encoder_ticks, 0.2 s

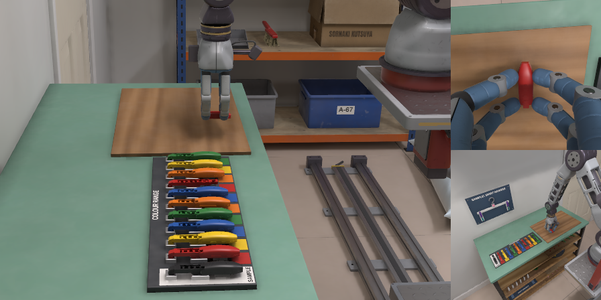R joints -4 32 127 -1 21 -83, 702 31 61, 0 0 -100, 3 100 0, 14, tips 19 -15 146, 18 15 146, -18 14 146, -18 -15 146. Torso joints 434. Base. Camera 797 1325 511, -8 -92 -38, -100 8 2
2000,2418,3490,2041,2285,1101,14,19,-15,146,18,15,146,-18,14,146,-18,-15,146,434,0,0,2048

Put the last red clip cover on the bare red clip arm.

1929,2421,3466,2044,2307,1169,0,19,-11,145,18,9,144,-18,9,144,-18,-9,145,434,0,0,2048
